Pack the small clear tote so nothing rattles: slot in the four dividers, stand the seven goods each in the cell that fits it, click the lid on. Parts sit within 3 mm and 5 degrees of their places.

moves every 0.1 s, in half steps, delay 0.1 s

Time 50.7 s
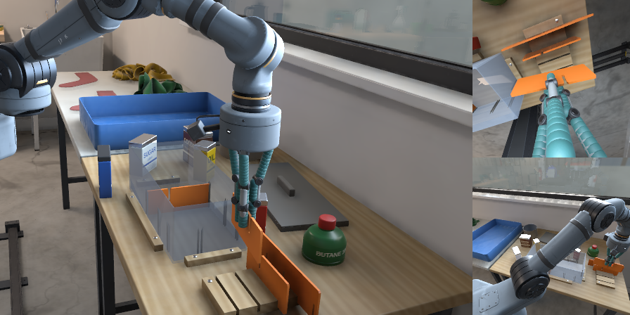C520 R508596453501600500566499425008e454505473

R457456590500566503500
R457476590502566503500
R457490590502566503500
R455500592501568502500
R455506592500568503500
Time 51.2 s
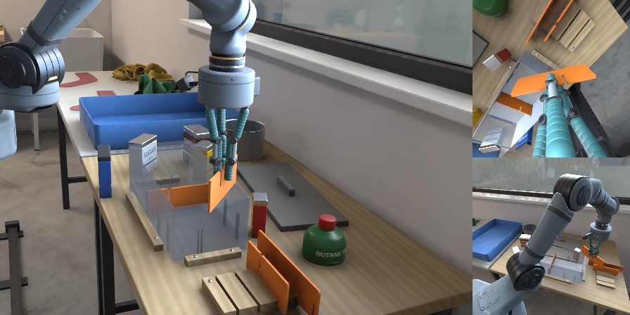C520 R498589475501600500516500401008e446493487

R457508590501566502500
R457510588501566502500
R459510586501566502500
R464508577500556503500
R472506561500544503500
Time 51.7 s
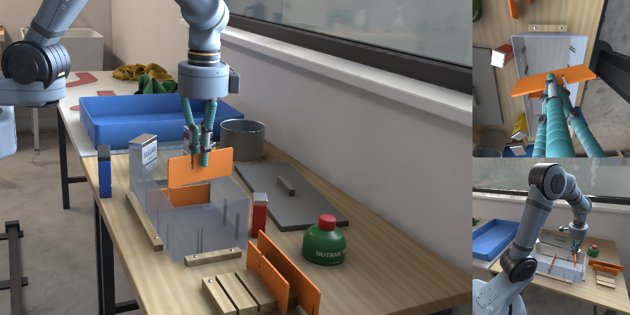C520 R486592501500600500451500413008e436486506

R483504536500528500500
R493502513502512499500
hold
hold
hold
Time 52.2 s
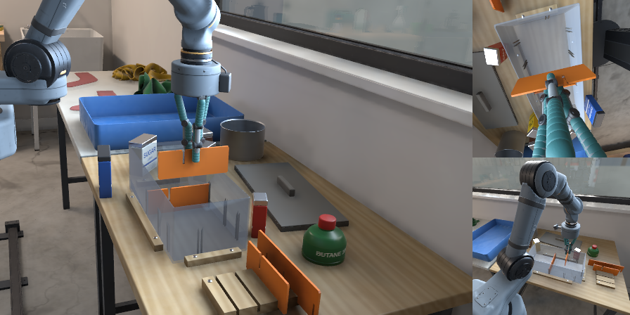C520 R483592506500600501440501420008e435485509

R501510502
R501520502
R500526500
R500530500
R500542500
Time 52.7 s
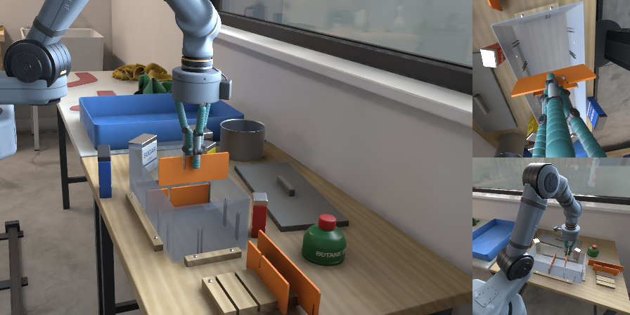C520 R483598506500600501441501420008e438487509

R500554500
R500554500499500498500
R500548500
R500536500
R498528501
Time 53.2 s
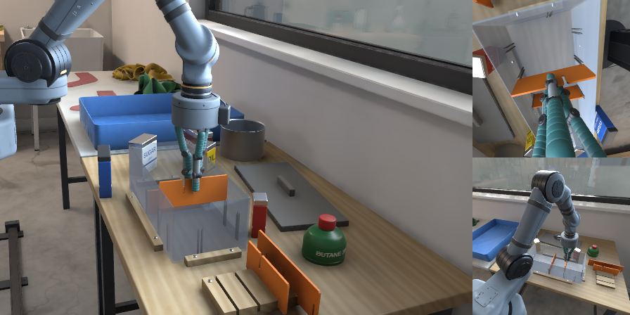C520 R484611506500600500441501420008e445492510

R500528500
R500532500
R500540500
R500546500
R500542500
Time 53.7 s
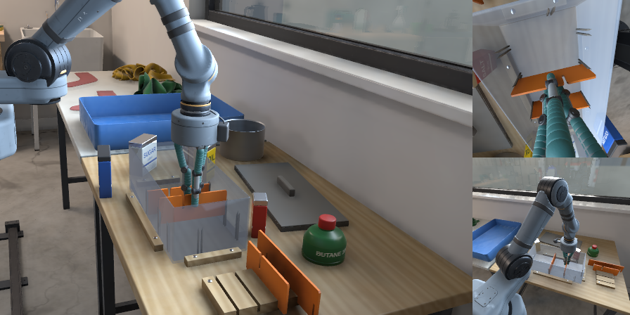C520 R483622506500600500440500420008e452498509

R500530500
R500514500
hold
R500500500
hold
R500500500500500500525
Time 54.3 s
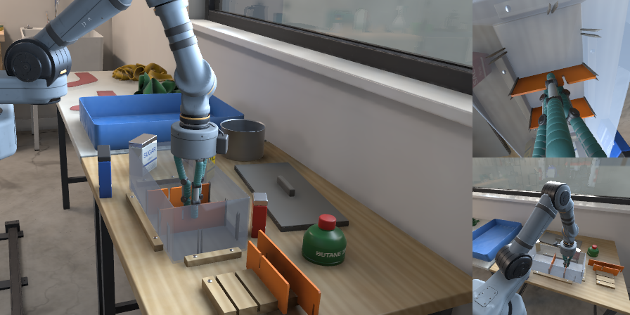C520 R483626506501600500441501420008e454500509

hold
hold
hold
hold
hold
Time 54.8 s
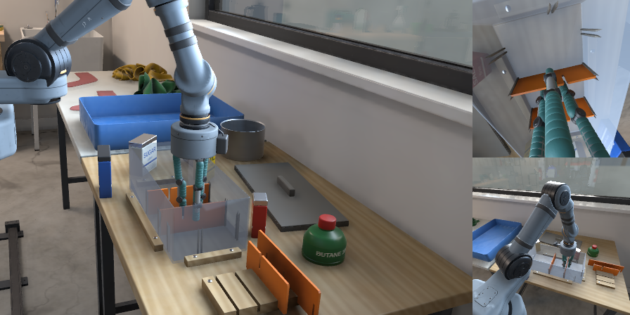C520 R483626506501600500441501420033e454500509

R500498500
R500484500
R500466500
R500450500
R500442500
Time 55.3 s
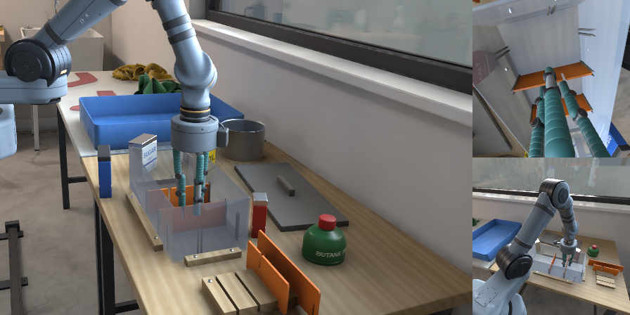C520 R483619506501600500441501420033e450496509

R500434500
R500432500
R500442500
R500458500
R500478500
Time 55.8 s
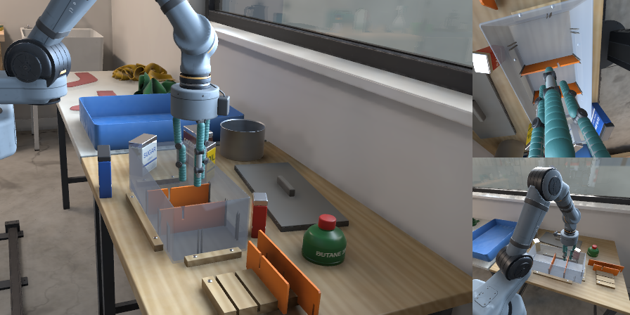C520 R483603506501600500441501420033e440488510

hold
hold
hold
B500499500
B500491500
B500476500
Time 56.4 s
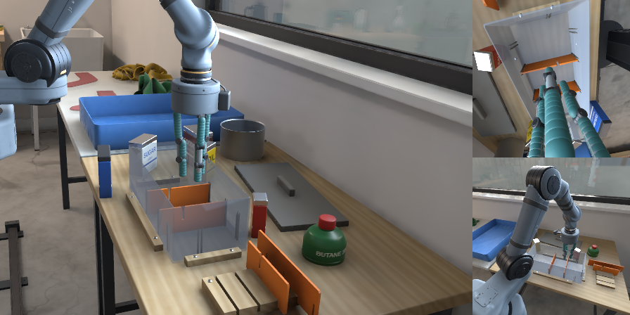C520 R483602506501600500441501420033e440488510

B500461500
B500452499
B500452499
B501460500
B501475500
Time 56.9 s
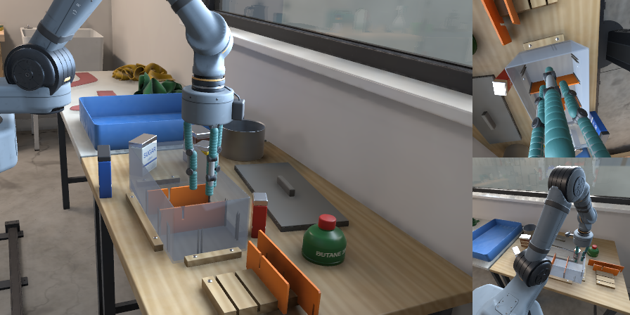C520 R492602487501600500440501420033e448488491

hold
hold
hold
hold
hold
